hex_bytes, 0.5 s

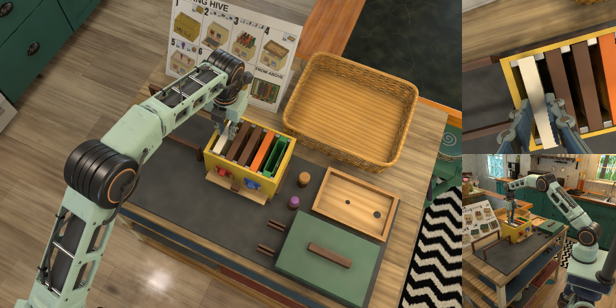R -16 953 515, 0 100 0, 90 0 -44, 21. Base. Camera 1131, 0 91 42, 100 0 0

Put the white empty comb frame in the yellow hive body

8017F9883800800800FF6800800800
